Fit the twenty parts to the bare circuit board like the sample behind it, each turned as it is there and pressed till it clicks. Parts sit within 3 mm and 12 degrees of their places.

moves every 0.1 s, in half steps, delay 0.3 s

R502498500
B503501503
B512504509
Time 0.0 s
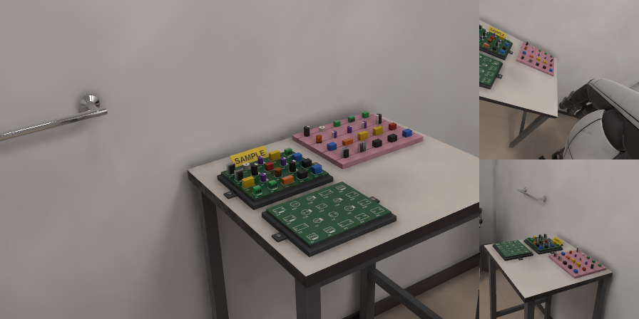C527 R631595460500600500487500599136t521485675i530648677m506649678r482650673l460647646e693504343

B524508518
R498502504 B536512527
B545516535
B552519541
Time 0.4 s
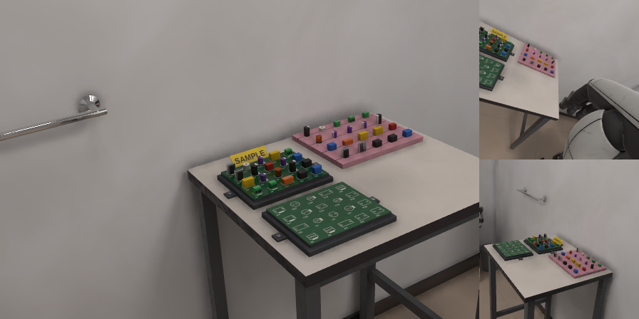C527 R627594461500600501485499599136t521484675i530648677m506649678r482650673l460647646e692504344

B556521544
B560523548
B560523548
B558521547
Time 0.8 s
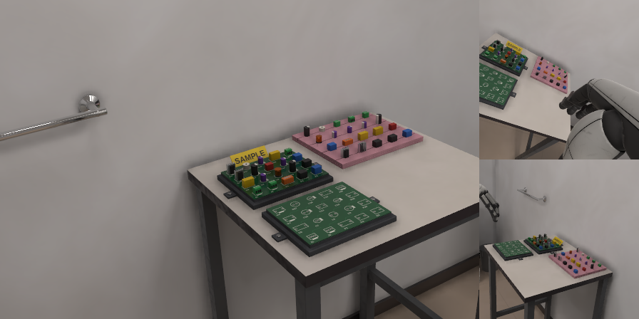C527 R604595473500600500474500597136t521484675i530648677m506649678r482650673l460647646e682504362

B553519542
B547517538
B538514530
B527509521
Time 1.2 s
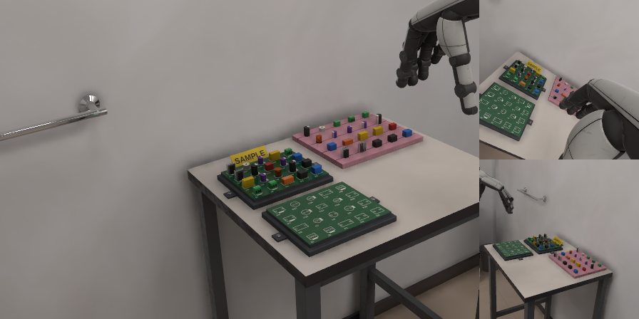C527 R571595483501600500461500592136t521484675i530648677m506649678r482650673l460647646e665504385

B515505513
hold
hold
hold
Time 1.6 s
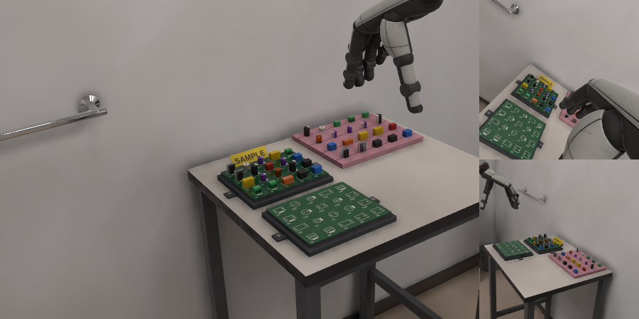C527 R552595487501600500453500588136t521484675i530648677m506649678r482650673l460647646e652504398

hold
hold
hold
hold
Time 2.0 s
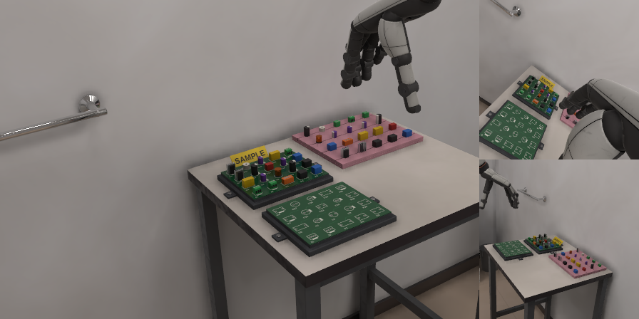C527 R552594487500600500453500588136t521484675i530648677m506649678r482650673l460647646e651504399

hold
Ri498500500m500482499r500493501l500499500
Ri495500500m500444486r500461498l502479508
Ri493500499m502421452r502417467l507436502
Ri494500499m503437432r503419431l510413468
Rm503471445r502455430l507434435
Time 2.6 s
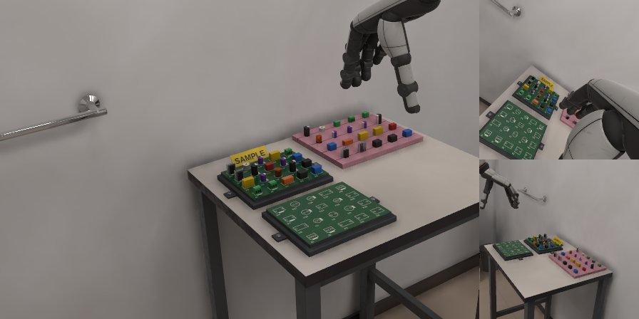C527 R552595487500600500453500588136t521484675i530649677m506645678r482648673l460647646e651504399

Rr501490460l502474442
Rr501499490l500499470
Rr501500497l501501494
Rr500501495l501500497
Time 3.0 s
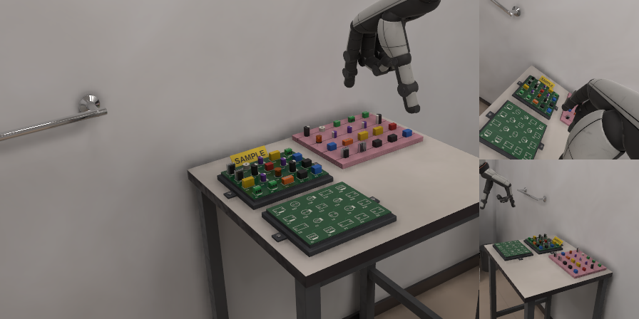C527 R552594487500600500453500588100t521484675i522648676m508563612r485557610l469556617e651504399

R502500504t500503501i500490502r500500495l501501497
R505502518t500508501i500484502
R510502536t500511501i500482501
R515506557t500511500i500487500r500500499
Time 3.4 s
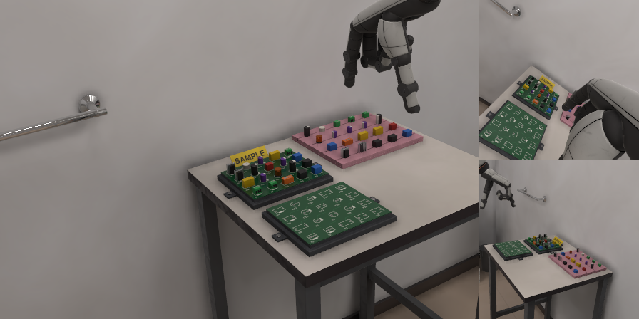C527 R552595487500600500453500588100t521484675i522648676m509562606r486558597l470554588e651504399

R518508575502500502500t500512500i500487500
R518510589t500513500i500486500
R521508597t500513500i500487500
R523510601502500502500t500512500i500487500
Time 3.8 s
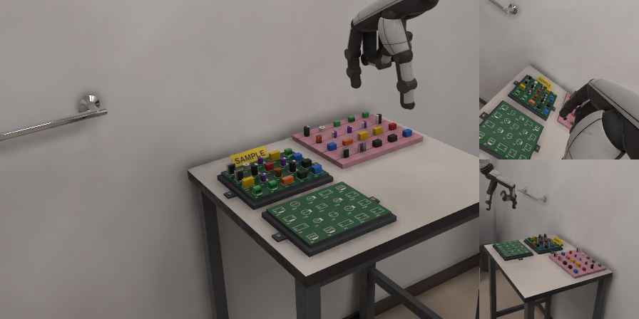C527 R553595494500600500453500588078t522496677i522628678m509562606r486557594l470555585e648504401

R523510601504500502500t500512500i500488500
R525510603t500511500i500489500
R523510601504500502500t500511500i500489500
R523510601t499510500i499489500
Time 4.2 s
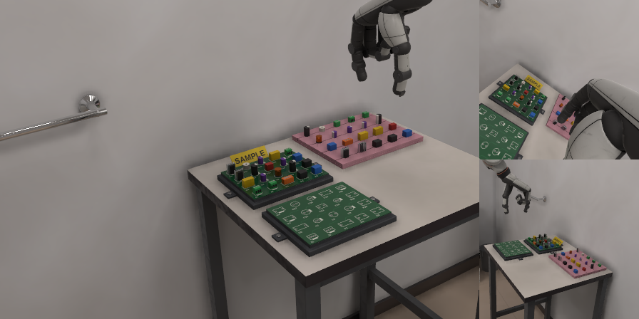C527 R558598514500600500452500588055t522511676i522612678m509562606r486557594l470555585e639503410

R523512601504500502500t500510500i500489500
R523510601506500502500t500511500i500489500
R523510601t500511500i500495500
R523510599504500502500t500511500i500495500
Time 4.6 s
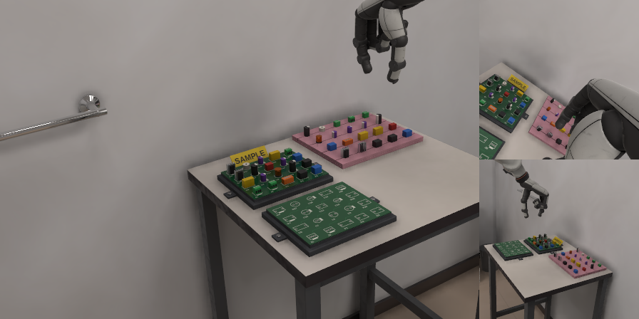C527 R563601537499600501452499588034t521525677i522598678m509562606r486557594l470555585e632505423

R523510599t500511500i500496500
R520508593504500502500t500500499i500498500
R518508579t501510497i502487496m500500498r500500498l500500498
R513504563504500502500t500501500i500499500m500500499r500500499l501500500
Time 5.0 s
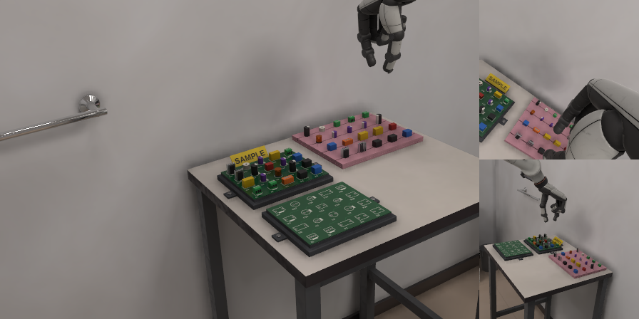C527 R567603559498600502452497587016t521538677i522589678m509562606r486557594l470555585e628511439

R510502544504500502500r500500501l500500501
R505500522t500499502i499506502m500500501r500500501l500500501
Rt500501500i500501500
Rt501515496i502486495m500499498r500501497l501500498
